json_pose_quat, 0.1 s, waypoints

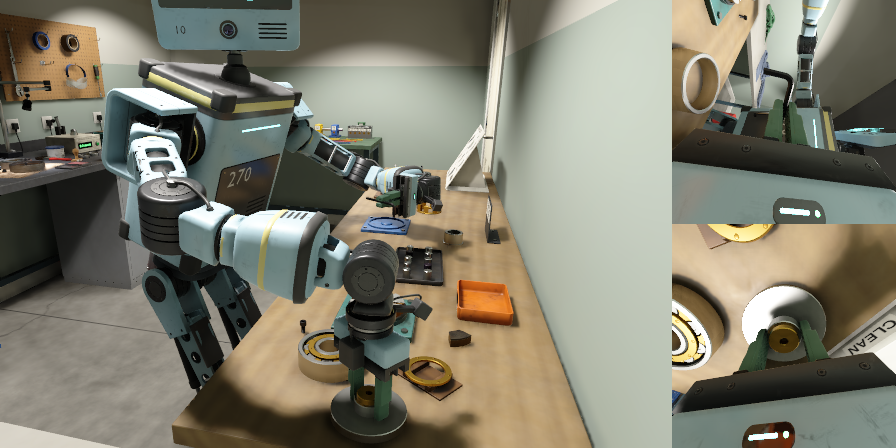R 588 -436 27, 1 1 -100, 88 -48 0, 44. L 419 117 183, -36 -93 0, 1 0 100, 6. Base. Camera 773 -982 478, -38 87 -30, 92 40 0
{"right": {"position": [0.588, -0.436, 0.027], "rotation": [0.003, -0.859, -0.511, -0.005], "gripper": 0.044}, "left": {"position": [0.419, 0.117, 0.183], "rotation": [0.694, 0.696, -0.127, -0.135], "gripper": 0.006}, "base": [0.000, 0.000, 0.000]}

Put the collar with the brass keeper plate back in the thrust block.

{"right": {"position": [0.587, -0.434, 0.047], "rotation": [0.002, -0.858, -0.513, -0.008], "gripper": 0.033}, "left": {"position": [0.418, 0.118, 0.183], "rotation": [0.694, 0.695, -0.128, -0.134], "gripper": 0.000}}
